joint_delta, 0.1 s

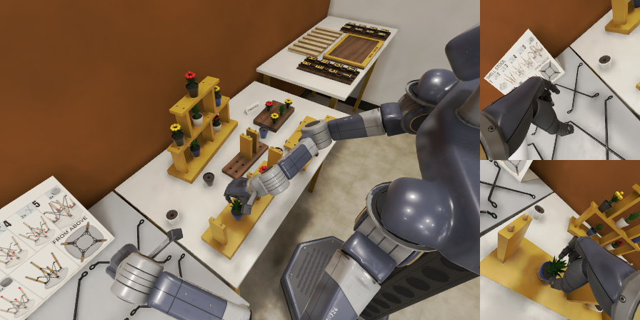R joints -18 59 -70 73 16 -91 80, 468 166 109, 2 2 -100, 100 1 2, 30, tips 16 16 125, 15 77 126, 6 44 66, -10 41 59, -22 40 54. L joints 72 67 -59 71 67 -73 -18, 541 500 191, 0 0 -100, -100 9 0, 52, tips 15 -1 125, 15 -92 126, 7 -44 74, -10 -40 66, -21 -39 59. Torso joints 520. Base. Camera 202 530 846, 37 -55 -74, -84 -54 -2

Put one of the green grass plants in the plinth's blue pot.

R500499499499499501500499t500500500m500500500r500500500l501500501 L499501500499500500500504t500503500i500497500m500500499r500499500l500500500 B500500500
